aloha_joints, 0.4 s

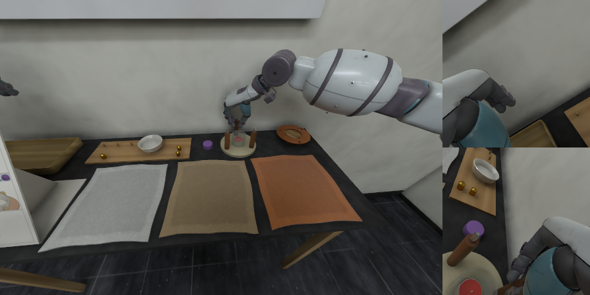R joints 124 50 -83 105 87 -57 -10, 779 -117 81, 15 -7 -99, 46 89 1, 9, tips 22 42 153, 30 70 154, 6 72 155. L joints 79 68 0 106 71 -101 15, 658 558 259, 0 0 -100, -100 0 0, 119, tips 21 13 152, 30 -130 154, 6 -130 154. Torso joints 280. Base. Head -5 42. Camera 260 -7 416, 74 -6 -67, -9 -100 0
[1.379, 1.194, 0.000, 1.842, 1.233, -1.769, 0.257, 1.00, 0.021, 0.013, 0.152, 0.030, -0.130, 0.154, 0.006, -0.130, 0.154, 2.161, 0.873, -1.444, 1.841, 1.511, -1.001, -0.170, 0.08, 0.022, 0.042, 0.153, 0.030, 0.070, 0.154, 0.006, 0.072, 0.155, 0.280, 0.000, 0.000, 0.000, -0.087, 0.733]

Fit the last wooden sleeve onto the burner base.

[1.380, 1.194, -0.001, 1.841, 1.233, -1.769, 0.257, 1.00, 0.021, 0.013, 0.152, 0.030, -0.130, 0.154, 0.006, -0.130, 0.154, 2.161, 0.872, -1.443, 1.840, 1.513, -1.003, -0.171, 0.09, 0.022, 0.040, 0.153, 0.030, 0.071, 0.154, 0.006, 0.074, 0.155, 0.280, 0.000, 0.000, 0.000, -0.087, 0.733]
